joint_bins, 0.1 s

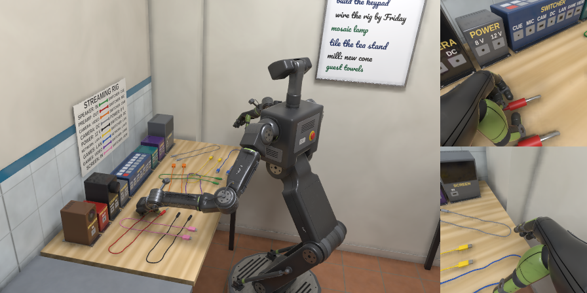R joints 31 59 -31 127 46 -71 78, 467 -216 979, 13 46 -88, 95 -31 -2, 96, tips 15 -12 123, 21 106 124, 4 106 125, -13 107 122, -28 104 102. L joints -16 49 24 77 87 -54 -15, 387 529 796, 13 -45 -88, -97 -26 0, 13, tips 18 -27 106, 17 -67 108, 6 -43 74, -10 -40 66, -22 -39 59. Torso joints 440. Base. Camera -804 1473 1826, 59 -69 -42, -75 -66 4

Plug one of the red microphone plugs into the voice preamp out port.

128 128 128 128 128 128 128 255 128 128 128 128 128 128 128 128 128 128 128 128 128 128 128 127 128 129 129 128 128 129 20 128 126 127 128 130 127 128 128 128 128 128 128 128 128 128 128 128 128 128
